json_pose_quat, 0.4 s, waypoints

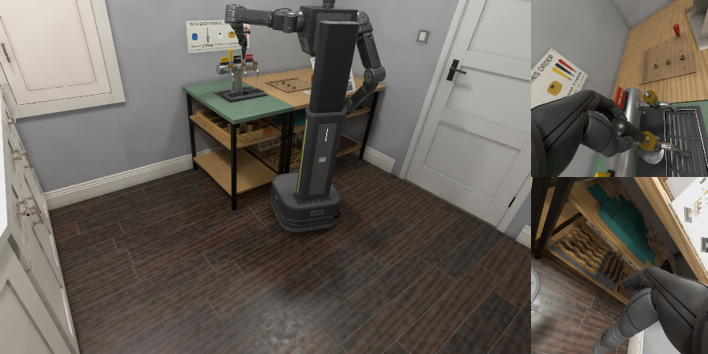R 163 -299 660, -7 -19 -98, 99 13 -10, 81, tips 13 -10 103, 18 89 104, 3 90 105, -11 90 102, -24 88 86. L 566 348 1083, -2 1 -100, -86 50 2, 22, tips 13 -23 104, 20 -57 106, 5 -57 105, -8 -34 53, -17 -33 47. Base. Camera -1662 829 1515, 80 -25 -55, -27 -96 5
{"right": {"position": [0.163, -0.299, 0.660], "rotation": [0.034, 0.651, 0.752, -0.094], "gripper": 0.081, "thumb": [0.013, -0.010, 0.103], "index": [0.018, 0.089, 0.104], "middle": [0.003, 0.090, 0.105], "ring": [-0.011, 0.090, 0.102], "little": [-0.024, 0.088, 0.086]}, "left": {"position": [0.566, 0.348, 1.083], "rotation": [0.004, 0.499, -0.867, -0.010], "gripper": 0.022, "thumb": [0.013, -0.023, 0.104], "index": [0.020, -0.057, 0.106], "middle": [0.005, -0.057, 0.105], "ring": [-0.008, -0.034, 0.053], "little": [-0.017, -0.033, 0.047]}, "base": [0.000, 0.000, 0.000]}

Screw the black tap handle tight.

{"right": {"position": [0.164, -0.299, 0.660]}, "left": {"position": [0.568, 0.348, 1.084], "rotation": [-0.001, 0.193, -0.981, 0.002], "gripper": 0.006, "thumb": [0.015, -0.045, 0.096], "index": [0.018, -0.044, 0.102], "middle": [0.005, -0.047, 0.102], "ring": [-0.008, -0.034, 0.050], "little": [-0.017, -0.033, 0.045]}}
